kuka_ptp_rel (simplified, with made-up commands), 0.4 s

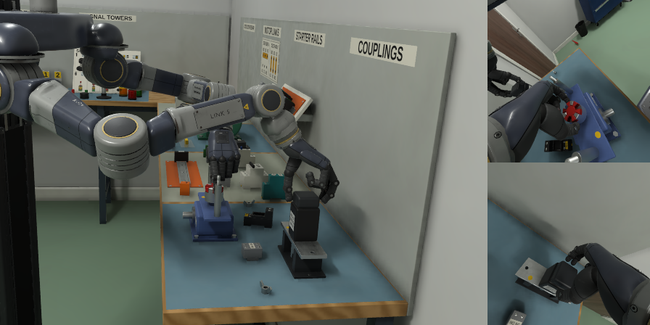R joints 16 77 -67 59 55 -67 19, 678 -58 158, 0 0 -100, 94 34 0, 62, tips 15 8 124, 24 85 125, 6 85 125, -10 40 66, -21 39 60. L joints 45 77 -89 103 86 -58 -14, 445 55 119, -1 -1 -100, -35 94 0, 30, tips 15 -16 124, 15 -77 125, 6 -45 63, -10 -43 56, -22 -42 51. Torso joints 550. Base. Camera 730 -1155 529, -17 95 -27, 98 19 5

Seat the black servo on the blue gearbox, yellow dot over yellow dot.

R: PTP_REL {A1 0.21, A2 0.01, A3 -1.25, A4 -0.19, A5 0.58, A6 1.02, A7 0.29}
R: GRIP(60.6)
R: SET_thumb({thumb_x -0.1, thumb_y 2.6, thumb_z 0.0})
R: SET_index({index_x 0.0, index_y -2.4, index_z 0.0})
R: SET_middle({middle_x 0.5, middle_y -2.0, middle_z 0.0})
L: PTP_REL {A1 0.01, A2 -0.11, A3 -0.15, A4 -0.02, A5 -0.13, A6 0.11, A7 -0.03}
L: GRIP(33.4)
L: SET_thumb({thumb_x 0.0, thumb_y 1.1, thumb_z 0.1})
L: SET_index({index_x 0.0, index_y -1.4, index_z 0.0})
L: SET_middle({middle_x 0.0, middle_y 1.3, middle_z 8.9})
L: SET_ring({ring_x 0.2, ring_y 2.0, ring_z 7.4})
L: SET_little({little_x -0.3, little_y 0.8, little_z 5.5})
SET_torso({t1 1.1})
